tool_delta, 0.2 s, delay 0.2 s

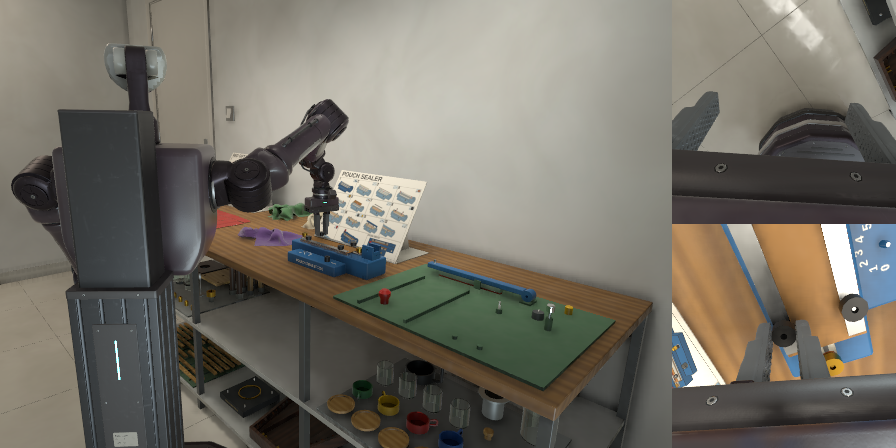R -43 389 1501, 0 100 -1, -87 0 -49, 20. L -639 589 1470, 0 100 0, 100 0 7, 110. Base. Camera 1237, 0 23 97, 100 -2 0

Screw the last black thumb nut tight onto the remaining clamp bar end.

R500501504500500511481 L500500500500500500500
